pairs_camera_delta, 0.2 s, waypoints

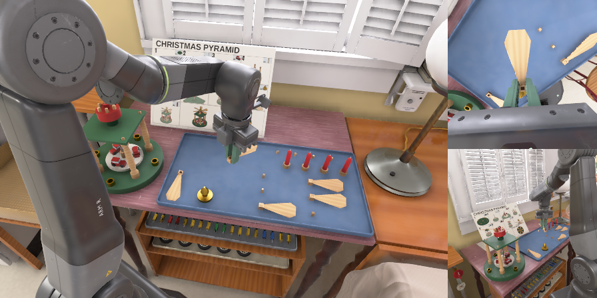R 22 20 712, -5 69 72, 67 56 -49, 13. Base. Camera 643, 1 -71 -70

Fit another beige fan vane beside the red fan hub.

position x=-35 y=-23 z=-10 rotation rx=+1.6 ry=-14.0 rz=-12.8 grip=-4 | base forward=+0 left=+0 turn_left=+0.0
